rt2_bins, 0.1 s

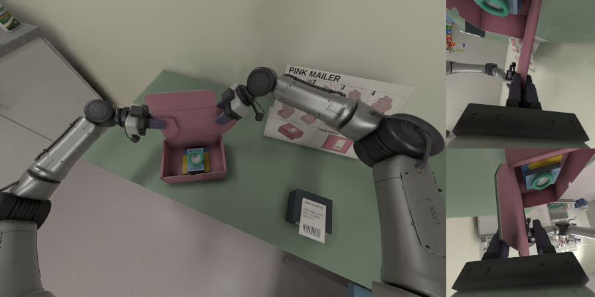R 569 13 207, -8 70 -71, -100 -8 3, 44. L 551 216 185, 7 -94 -34, 100 8 -2, 6. Base. Head 0 62. Camera 224 1 606, 47 0 -88, 0 -100 0

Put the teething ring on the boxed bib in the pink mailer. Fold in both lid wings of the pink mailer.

0 137 119 136 130 128 128 108 128 128 128 128 128 128 244 128 128 128 128 128
